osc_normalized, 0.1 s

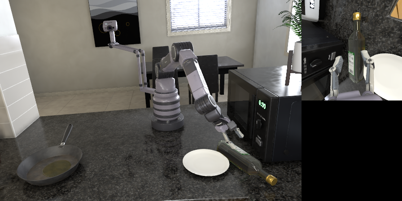R 215 549 1069, -47 38 -79, 84 -8 -54, 43. Camera 964 893 1522, -65 -69 -33, -71 70 -8

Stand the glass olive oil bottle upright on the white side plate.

[0.001, 0.096, -0.115, 0.027, 0.099, -0.120, 0.07]
